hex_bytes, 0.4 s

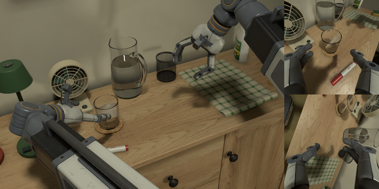R 108 468 787, -47 86 18, -69 -49 54, 60, tips 0 -39 146, 12 38 147, -12 38 146. L -192 556 703, 40 54 74, 88 0 -47, 99, tips 0 59 145, 12 -58 147, -12 -57 147. Camera 675, -4 58 81, 100 6 0

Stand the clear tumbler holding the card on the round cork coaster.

80180080080080080085B80080080080080080080080080089B8535FF80080080035A800800800800800800800800800
